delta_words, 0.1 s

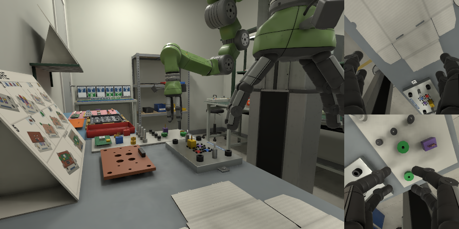R 11 136 765, 6 100 -2, 13 1 99, 34, tips 19 -25 147, 18 25 147, -18 25 146, -18 -25 147. L 164 54 272, 0 100 0, -98 0 19, 126, tips 18 74 147, 18 -74 147, -18 -74 147, -18 74 147. Base. Camera 228, 0 16 99, 100 1 0

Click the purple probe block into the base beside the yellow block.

R left 15 down 5 away 42 tipaway 1 ccw 17 tipleft 3 open 1t500499500i500500500m500500500r500500499 L right 0
